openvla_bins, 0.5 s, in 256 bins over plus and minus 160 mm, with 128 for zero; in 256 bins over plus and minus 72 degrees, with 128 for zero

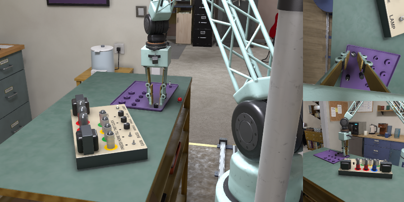R 22 -8 1526, 1 93 37, -98 -7 21, 34. Base. Camera 595, -1 -93 -37

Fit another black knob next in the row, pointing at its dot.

128 134 130 128 128 128 49 128 128 128
